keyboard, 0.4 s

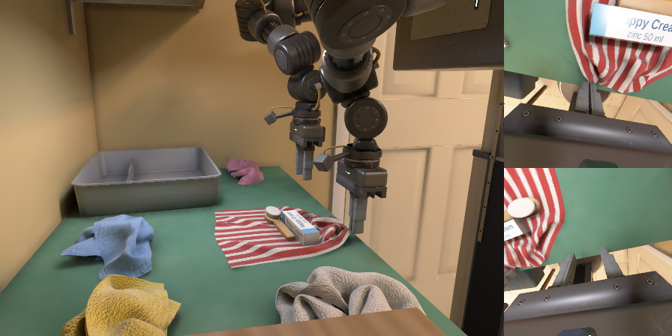R 127 223 872, -1 100 0, -18 0 98, 45. L 201 274 656, 0 100 0, -18 0 98, 2. Base. Camera 301, 0 24 97, 100 0 0

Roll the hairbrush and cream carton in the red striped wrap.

L> d8 r2 s23 z2
